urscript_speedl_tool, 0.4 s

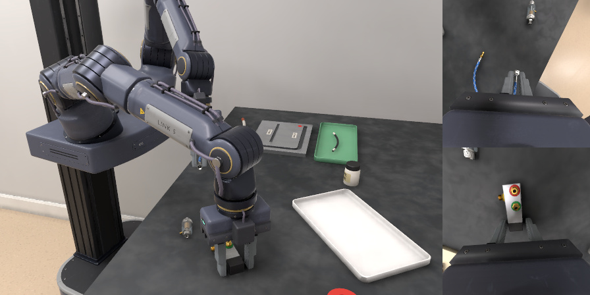R 17 489 549, 0 100 0, 94 0 35, 42. L -60 429 834, 2 94 -35, -100 0 -5, 12. Camera 504, -1 43 90, 100 2 0

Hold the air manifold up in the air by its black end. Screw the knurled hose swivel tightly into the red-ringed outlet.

speedl(in_tool([0.000, -0.002, 0.001, 0.00, 0.00, 0.00]), a=5) # right
rq_move(255) # right
speedl(in_tool([0.000, 0.000, 0.000, 0.00, 0.00, 0.00]), a=5) # left
rq_move(255) # left
